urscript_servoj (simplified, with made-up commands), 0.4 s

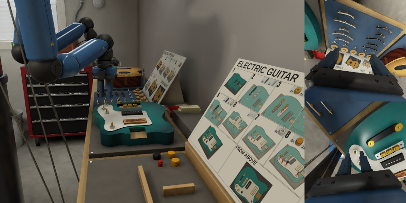R joints -46 -2 110 0 -108 167, 313 25 977, -1 0 -100, 86 -51 0, 28. L joints 21 -21 140 8 -98 -18, 352 286 1065, 37 0 -93, 0 100 0, 94. Torso joints 839. Base. Camera 151 -1036 1260, 32 90 -28, 94 -33 1
right: servoj([-0.8004, -0.0409, 1.9225, 0.0041, -1.8858, 2.9099])
right: rq_move(179)
left: servoj([0.3607, -0.3620, 2.4396, 0.1364, -1.7174, -0.3189])
left: rq_move(0)
set_torso([0.839])
set_base([0.000, 0.000, 0.0000])

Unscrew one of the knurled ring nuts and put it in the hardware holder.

right: servoj([-0.7999, -0.0479, 1.8806, 0.0042, -1.8368, 2.9091])
set_base([0.000, 0.000, 0.0001])
